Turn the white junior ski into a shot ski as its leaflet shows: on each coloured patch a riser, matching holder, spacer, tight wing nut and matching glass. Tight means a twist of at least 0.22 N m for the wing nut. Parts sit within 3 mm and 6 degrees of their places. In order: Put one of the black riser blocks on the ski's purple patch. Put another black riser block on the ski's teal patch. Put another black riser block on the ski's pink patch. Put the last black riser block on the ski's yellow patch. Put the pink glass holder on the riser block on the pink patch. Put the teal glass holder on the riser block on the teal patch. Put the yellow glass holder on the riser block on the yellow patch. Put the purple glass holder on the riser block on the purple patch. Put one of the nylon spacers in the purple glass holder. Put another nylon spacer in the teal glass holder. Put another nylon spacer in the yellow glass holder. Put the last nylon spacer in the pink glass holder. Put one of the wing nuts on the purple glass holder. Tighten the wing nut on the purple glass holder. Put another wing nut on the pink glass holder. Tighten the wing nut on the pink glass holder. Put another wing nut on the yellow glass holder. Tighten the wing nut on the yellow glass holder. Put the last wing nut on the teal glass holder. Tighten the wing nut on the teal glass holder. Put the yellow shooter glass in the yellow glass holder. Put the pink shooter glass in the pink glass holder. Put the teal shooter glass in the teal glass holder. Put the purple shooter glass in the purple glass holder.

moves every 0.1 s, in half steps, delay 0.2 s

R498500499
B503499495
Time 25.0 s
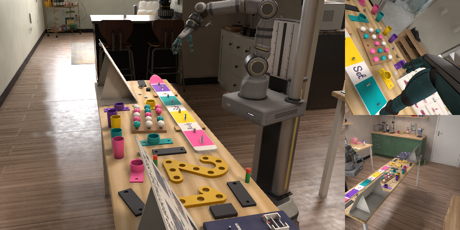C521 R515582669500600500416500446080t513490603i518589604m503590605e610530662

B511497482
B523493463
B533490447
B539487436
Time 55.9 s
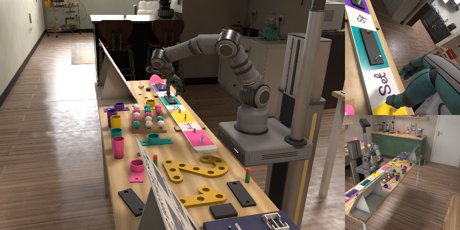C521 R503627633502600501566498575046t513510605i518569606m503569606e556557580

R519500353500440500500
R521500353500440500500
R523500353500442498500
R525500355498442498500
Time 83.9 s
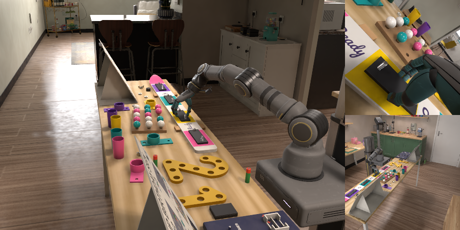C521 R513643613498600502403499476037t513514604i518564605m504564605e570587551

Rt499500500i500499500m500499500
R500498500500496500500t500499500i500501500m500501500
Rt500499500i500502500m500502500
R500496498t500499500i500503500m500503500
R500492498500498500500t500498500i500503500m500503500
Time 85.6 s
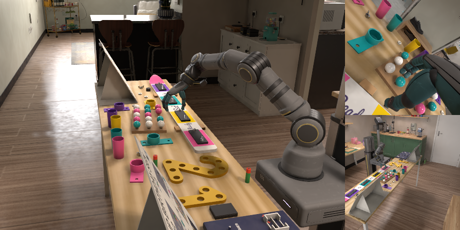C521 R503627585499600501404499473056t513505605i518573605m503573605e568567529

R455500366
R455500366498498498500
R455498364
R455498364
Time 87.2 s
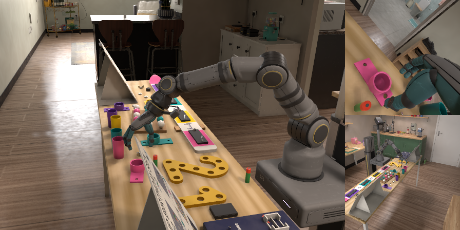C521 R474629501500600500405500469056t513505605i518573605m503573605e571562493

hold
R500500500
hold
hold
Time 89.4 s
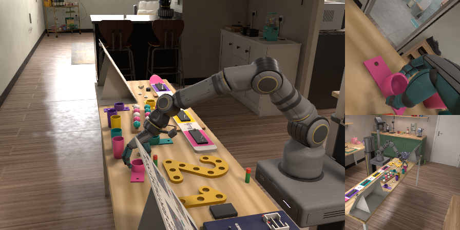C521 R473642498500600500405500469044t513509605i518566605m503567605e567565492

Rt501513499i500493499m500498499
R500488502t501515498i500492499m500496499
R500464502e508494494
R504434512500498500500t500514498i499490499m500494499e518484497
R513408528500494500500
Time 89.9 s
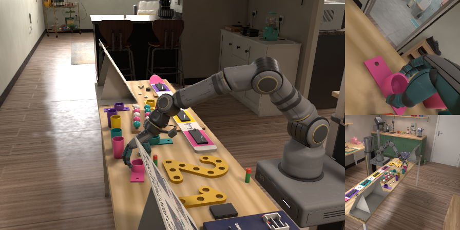C521 R473642498500600500405500469042t513511605i518565605m503567605e567565492

R528404553500492500500
R543416582500492500500
R556442604500492498500
R564468618500492498500
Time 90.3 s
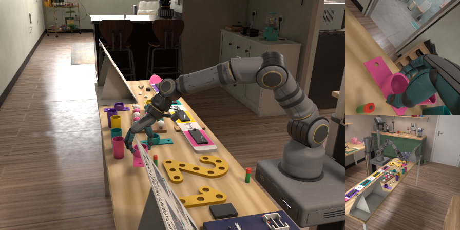C521 R475628503499600500406500466042t513511604i518565605m503566605e571562493

R571486621500492498500
R575494621500492500500
R582498619500492500500
R588498615500492500500
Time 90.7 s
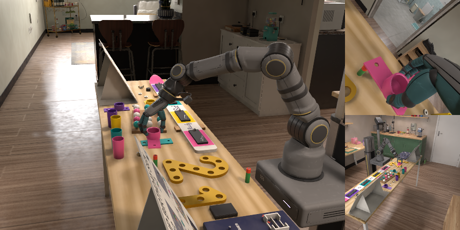C521 R486623521500600500407500462042t513511604i518565605m503566605e577556501

R594500609500492498500
R600498602500492498500
R606500596500492498500e529488525
R609502592500492498500
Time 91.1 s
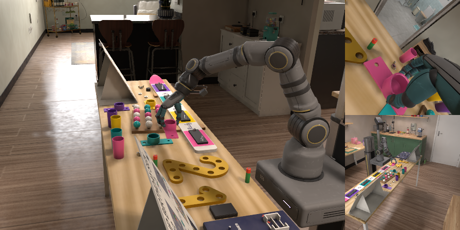C521 R501623539499600500409500458042t513511604i518565605m503566605e582553508

R605510584500492498500
R595522577500492498500
R574532559
R547542538500496500500
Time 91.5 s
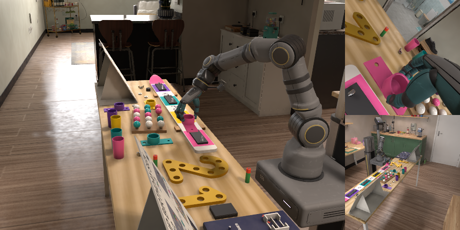C521 R518623554500600500411500454042t513511604i518565605m503566605e587551512

R525540519
hold
R502512502
hold
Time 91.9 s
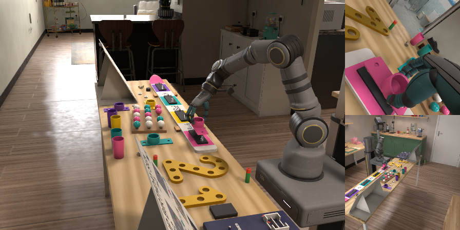C521 R527630560499600500412499452042t513511604i518565605m503566605e587552515

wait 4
R498500498
hold
hold
hold
R496500498496496498500
R496502498494496496500
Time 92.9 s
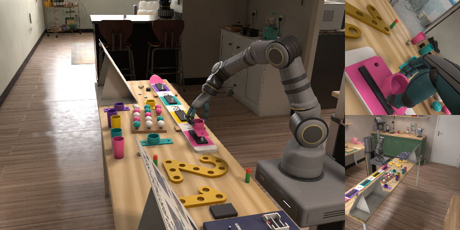C521 R527631560500600500412500452042t513511604i518565605m503566605e586552515

R496504498492496496500
R498504500496498498500
R498508500
R498512500
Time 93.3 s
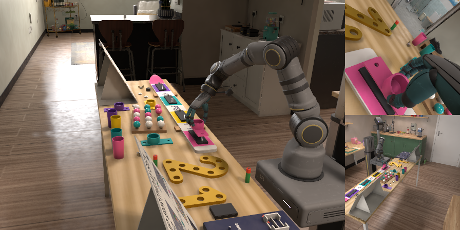C521 R526631560501600497413500450042t513511604i518565605m503566605e584553516

R498516500
R500520500
R500522498
R500522498
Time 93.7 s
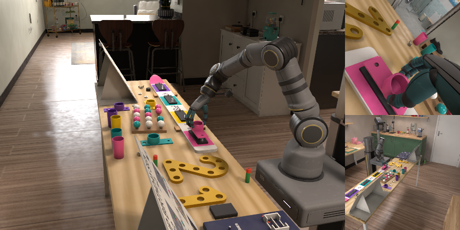C521 R526633560501600497413499450042t513511604i518565605m503566605e583553516

R500520500
R500516500
hold
hold
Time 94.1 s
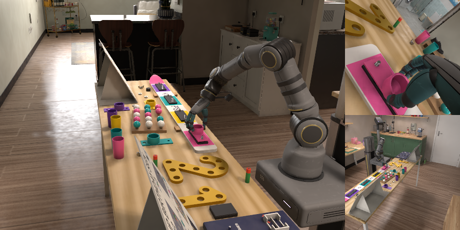C521 R526637560501600497413499450042t513511604i518565605m503566605e582554517

hold
Rt500511499i500493499m501496499
R498500500500498500500t500504500i500497500m500499500
R498500500500496500500t500499500i500501500m500501500
R498498500t500499500i500502500
Rt500498500i500502500m500502500
R498492500t500498500i500502500m500503500
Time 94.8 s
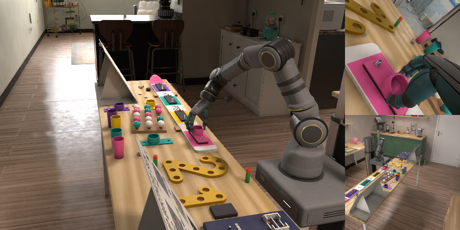C521 R526637560501600497414499449044t513509605i518565606m503567605e581555517

R498474500t500496500i500506500m500505500
R490452496t500498500i500504500m500503500
R460440489502502500500t500498500i500505500m500504500
R423442481
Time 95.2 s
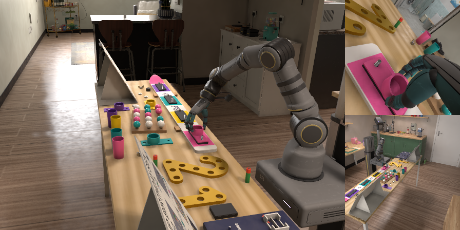C521 R526636560501600497414499448049t513507605i518569606m503570605e581554517

R391458472502504502500
R373476469502504502500e444532488
R365492465502506502500e432542489
R363502465
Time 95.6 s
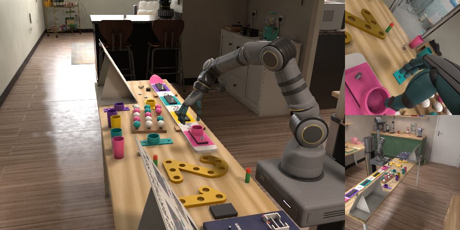C521 R517627558501600498414500449055t513505605i518573606m503573605e581554516

R373510467504504502500
R387520472504504502500
R417530479
R445536486
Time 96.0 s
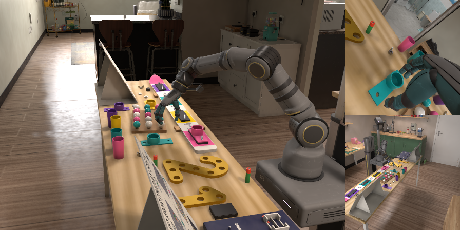C521 R495626553501600499413501451055t513505605i518573606m503574605e569562514

R472530493500502502500
hold
hold
hold
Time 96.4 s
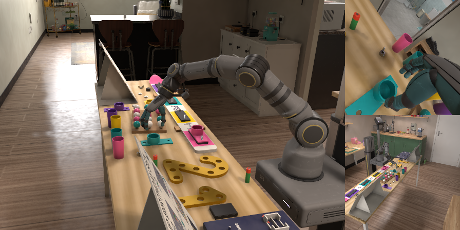C521 R484631550501600500412501453055t513505605i518573606m503574605e563568515

hold
R502514500
R502530502
R502544502
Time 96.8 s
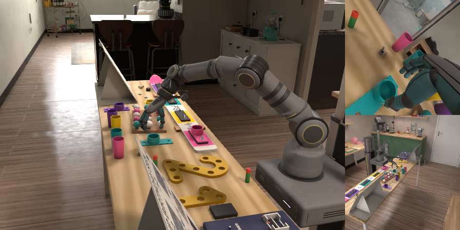C521 R483632550500600500412500453055t513505605i518573606m503574605e563569515

R500546502
R500542500
R500534500t500502500i500498500m500497500
R500522500t500505500i500496500m500495500
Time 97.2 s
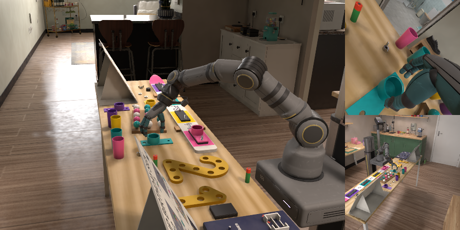C521 R483639550500600500412500453055t513505605i518573606m503574605e562570516

R500512500
Rt500504500i500496500m500495500
Rt500504500i500496500m500495500
Rt500504500i500496500m500495500
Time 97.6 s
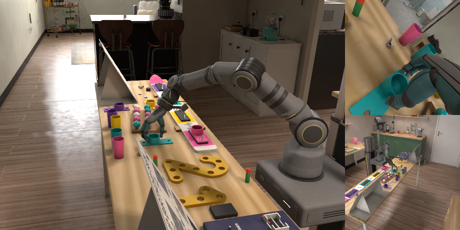C521 R484642550500600500412500453048t513509605i518570606m503569605e561571516

Rt500499500i500495500m501500500
Rt500500499i500499500m500499500
Rt500506499i500497499m500498499
R500490500t500513499i500495499m500495499
R500474500t501516499i499492499m500495499
R504450502t501514499
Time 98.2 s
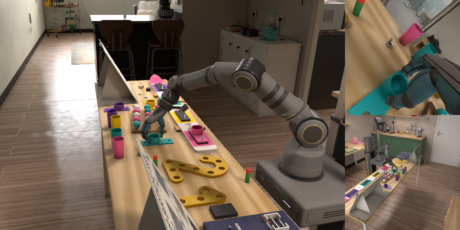C521 R484643550500600500412500453045t513509604i518566606m503567606e561571516

R512430504t501514498i499491499m500493499
R526424507i500490499e528468489
R542428510t500514498e534462487
R555446514
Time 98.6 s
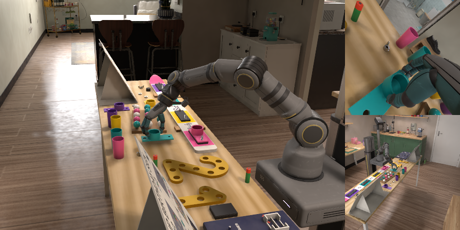C521 R484637550500600500412500453042t513511605i517566605m503567605e563569516

R559466516
R548484512
R530494509
hold
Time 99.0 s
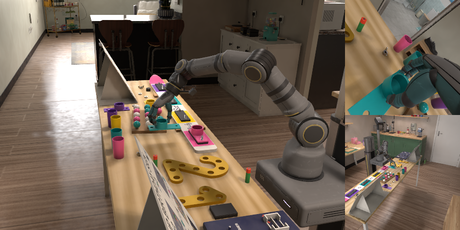C521 R492627552500600500412500453042t513511605i518565605m503566606e568563514

hold
hold
hold
B500499500
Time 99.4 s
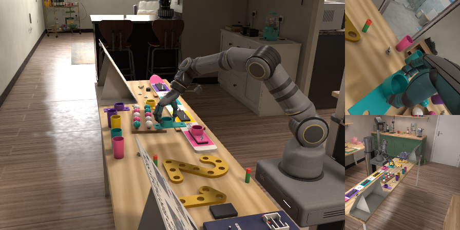C521 R496626553500600500412500453042t513511605i518565605m503566606e570561514

B500496500
B499490500
B499484500
B498479500
B498474500
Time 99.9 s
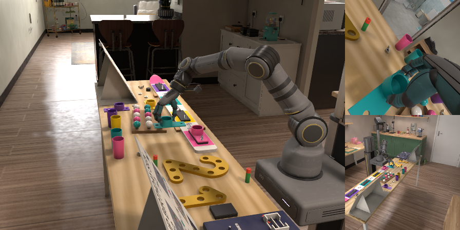C521 R495626555500600500412500453042t513511605i518565605m503566606e570561515

B498468500
B498462501
B497458501
B497453500
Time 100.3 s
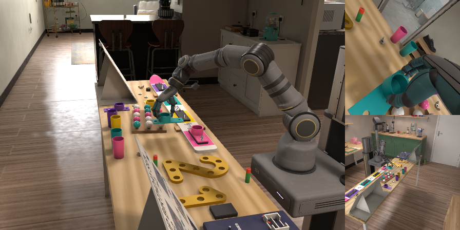C521 R493626566500600500412500453042t513511605i518565605m503566606e568561525

B496449500
B496444501
B496440501
B496436500
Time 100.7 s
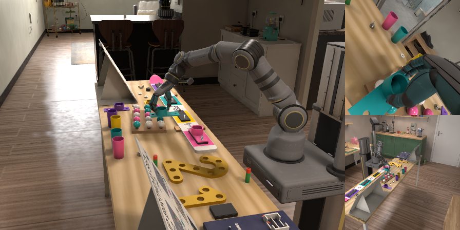C521 R490626585500600500412500453042t513511605i518565605m503566606e565561543

B495433500
B495430501
B495427501
B495425501
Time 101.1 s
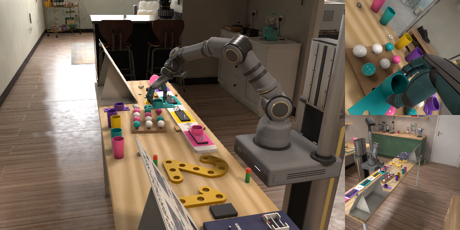C521 R485626610500600500412500453042t513511605i518565605m503566606e560561567

B495423500
B495421501
B495420501
B494419501
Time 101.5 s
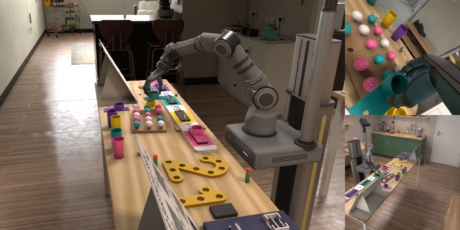C521 R479626639500600500412500453042t513511605i518565605m503566606e555561596

B494418500
B494418500
B495418501
B495419501
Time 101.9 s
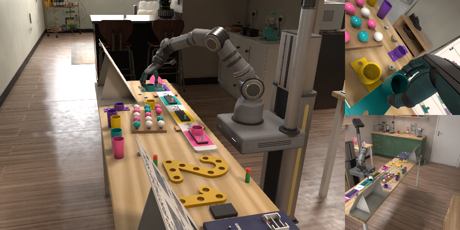C521 R473626671500600500412500452042t513511605i518565605m503566606e549561628

B495420501
B494422500
B494423501
B495425501
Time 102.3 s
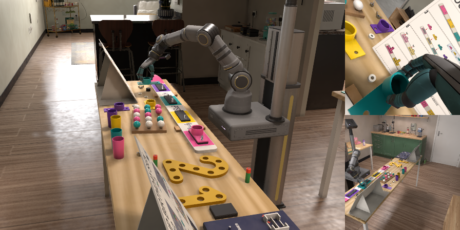C521 R466626702500600500412500452042t513511605i518565605m503566606e542561660

B495428501
B495431500
B495434500
B496437500
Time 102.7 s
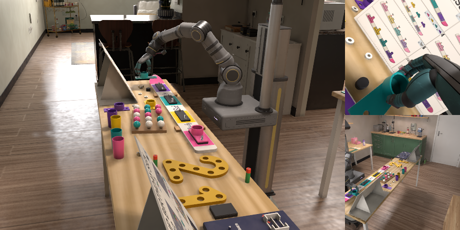C521 R461626731500600500412500452042t513511605i518565605m503566606e536561689

B496441501
B497445501
B497450501
B497455500
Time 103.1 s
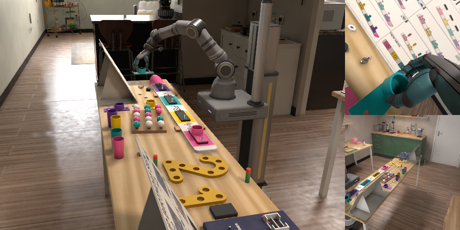C521 R456626755500600500412500452042t513511605i518565605m503566606e532561714

B497460500
B497464500
Rt499515498m501494499 B498469500
B498474500
